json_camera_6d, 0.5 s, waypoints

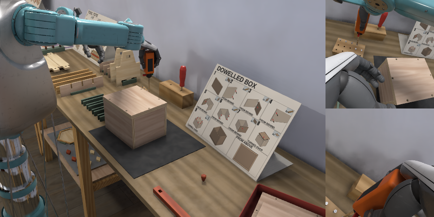R -65 -209 1540, 1 87 50, 88 -24 41, 35, tips 16 20 124, 20 72 125, 4 69 126. L -282 -214 1336, 27 85 -46, -64 -19 -74, 45, tips 15 -16 124, 21 -77 125, 4 -77 125. Base. Camera 739, 1 -88 -48
{"right": {"position": [-0.065, -0.209, 1.540], "rotation": [-0.474, -0.437, 0.764, 0.880, -0.243, 0.408], "gripper": 0.035, "thumb": [0.016, 0.020, 0.124], "index": [0.020, 0.072, 0.125], "middle": [0.004, 0.069, 0.126]}, "left": {"position": [-0.282, -0.214, 1.336], "rotation": [0.717, -0.495, -0.492, -0.642, -0.192, -0.742], "gripper": 0.045, "thumb": [0.015, -0.016, 0.124], "index": [0.021, -0.077, 0.125], "middle": [0.004, -0.077, 0.125]}, "base": [0.000, 0.000, 0.000]}

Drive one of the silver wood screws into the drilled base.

{"right": {"position": [-0.064, -0.207, 1.539], "rotation": [-0.474, -0.437, 0.764, 0.880, -0.242, 0.408], "gripper": 0.022, "thumb": [0.017, 0.057, 0.111], "index": [0.020, 0.056, 0.121], "middle": [0.005, 0.048, 0.117]}, "left": {"position": [-0.282, -0.214, 1.336], "rotation": [0.717, -0.492, -0.495, -0.641, -0.185, -0.745], "gripper": 0.045, "thumb": [0.015, -0.016, 0.124], "index": [0.020, -0.077, 0.126], "middle": [0.004, -0.076, 0.125]}, "base": [0.000, 0.001, 0.001]}
